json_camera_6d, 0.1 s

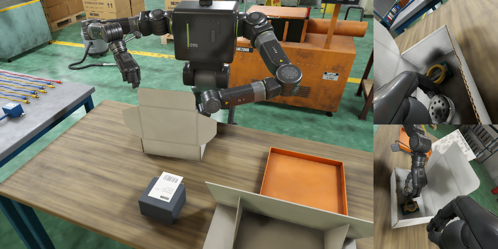R -217 -167 1154, 4 81 59, 60 45 -66, 0, tips 14 42 124, 23 50 125, 6 51 125, -10 41 60, -21 41 55. L -4 65 1185, 4 81 59, 100 -4 -1, 50, tips 15 -13 124, 24 -77 126, 6 -79 125, -10 -43 56, -22 -42 50. Base. Camera 778, -4 -81 -59
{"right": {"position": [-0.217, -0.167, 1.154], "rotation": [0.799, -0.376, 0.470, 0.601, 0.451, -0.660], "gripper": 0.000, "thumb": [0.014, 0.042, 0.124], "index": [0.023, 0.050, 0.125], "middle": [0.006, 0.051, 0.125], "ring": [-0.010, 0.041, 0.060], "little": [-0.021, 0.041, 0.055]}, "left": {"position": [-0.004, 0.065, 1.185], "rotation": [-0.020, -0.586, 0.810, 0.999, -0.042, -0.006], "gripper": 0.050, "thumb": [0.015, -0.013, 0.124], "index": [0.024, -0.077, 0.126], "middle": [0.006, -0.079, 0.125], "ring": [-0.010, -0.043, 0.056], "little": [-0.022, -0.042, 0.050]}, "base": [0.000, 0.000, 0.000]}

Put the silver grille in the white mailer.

{"right": {"position": [-0.217, -0.166, 1.154], "rotation": [0.799, -0.375, 0.470, 0.601, 0.452, -0.659], "gripper": 0.000, "thumb": [0.015, 0.045, 0.123], "index": [0.023, 0.048, 0.124], "middle": [0.006, 0.050, 0.124], "ring": [-0.010, 0.041, 0.060], "little": [-0.021, 0.041, 0.055]}, "left": {"position": [-0.004, 0.065, 1.184], "rotation": [-0.020, -0.586, 0.810, 0.999, -0.042, -0.006], "gripper": 0.051, "thumb": [0.015, -0.012, 0.124], "index": [0.024, -0.077, 0.125], "middle": [0.006, -0.079, 0.125], "ring": [-0.010, -0.042, 0.056], "little": [-0.021, -0.042, 0.051]}, "base": [0.000, 0.000, 0.000]}
